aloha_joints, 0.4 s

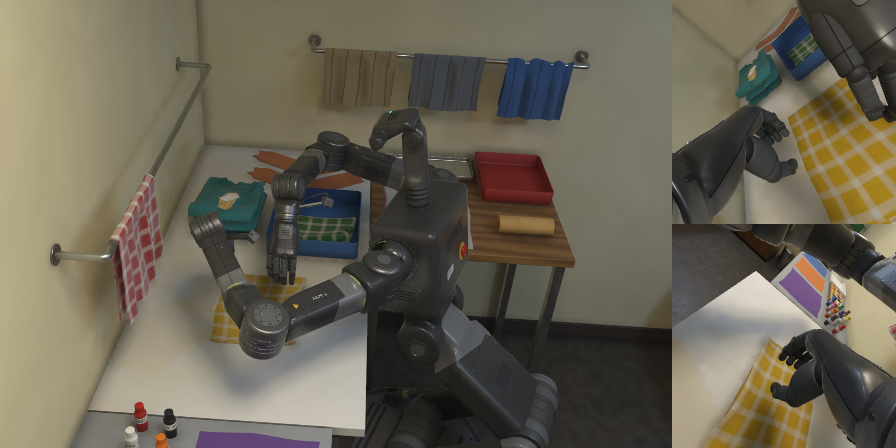R joints 107 1 -82 97 109 -61 -17, 311 186 124, 0 0 -100, -38 93 0, 37, tips 15 21 124, 21 73 125, 4 73 125, -13 74 122, -28 76 109. L joints 106 68 -82 106 114 -70 -30, 464 248 124, 0 0 -100, -37 93 0, 38, tips 15 -21 124, 21 -73 125, 4 -73 125, -12 -74 121, -28 -75 109. Torso joints 183. Base. Camera -355 1490 1246, 32 -77 -55, -91 -41 4
[1.846, 1.187, -1.435, 1.858, 1.993, -1.222, -0.525, 0.39, 0.015, -0.021, 0.124, 0.021, -0.073, 0.125, 0.004, -0.073, 0.125, -0.012, -0.074, 0.121, -0.028, -0.075, 0.109, 1.860, 0.013, -1.428, 1.691, 1.894, -1.073, -0.298, 0.39, 0.015, 0.021, 0.124, 0.021, 0.073, 0.125, 0.004, 0.073, 0.125, -0.013, 0.074, 0.122, -0.028, 0.076, 0.109, 0.183, 0.000, 0.000, 0.000]

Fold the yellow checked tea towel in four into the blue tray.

[1.708, 1.215, -1.486, 1.931, 1.886, -1.055, -0.534, 0.42, 0.015, -0.019, 0.124, 0.021, -0.075, 0.125, 0.004, -0.074, 0.125, -0.012, -0.074, 0.121, -0.028, -0.077, 0.109, 1.752, 0.034, -1.541, 1.715, 1.798, -0.980, -0.346, 0.41, 0.015, 0.019, 0.124, 0.021, 0.074, 0.125, 0.004, 0.074, 0.125, -0.013, 0.075, 0.122, -0.027, 0.077, 0.109, 0.182, 0.000, 0.000, 0.000]
